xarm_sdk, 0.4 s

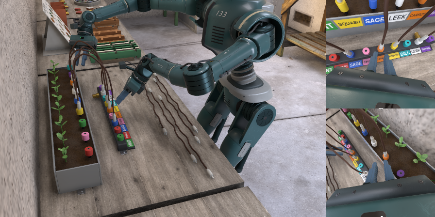R 644 -208 172, 31 61 -73, 89 -46 0, 19. L 522 13 86, 61 -20 -77, -39 -92 -7, 19. Base. Camera 729 1196 744, -27 -82 -51, -95 31 0
right.set_servo_cartesian([643.9, -208.3, 172.5, 179.9, -43.2, 63.0])
right.set_gripper_position(144)
left.set_servo_cartesian([522.4, 13.0, 86.0, -175.0, -39.8, -26.3])
left.set_gripper_position(144)
base.move(0.0, 0.0, 0.0)

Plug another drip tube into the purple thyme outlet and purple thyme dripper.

right.set_servo_cartesian([580.5, -209.5, 184.6, 176.9, -28.7, 68.0])
left.set_servo_cartesian([492.8, 29.4, 99.6, -168.3, -26.3, -39.0])
base.move(-0.1, 0.0, 0.0)
